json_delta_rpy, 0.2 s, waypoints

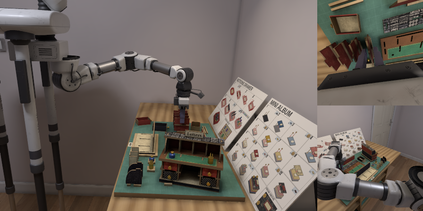R 788 -92 86, 0 0 -100, -17 -99 0, 21. Base. Camera 480 -1208 506, 16 94 -29, 99 -16 3

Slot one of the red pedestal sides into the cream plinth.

{"arm": {"grip": 0.00}, "base": {"forward": 0.0, "left": -0.1, "turn_left": 0.0}}
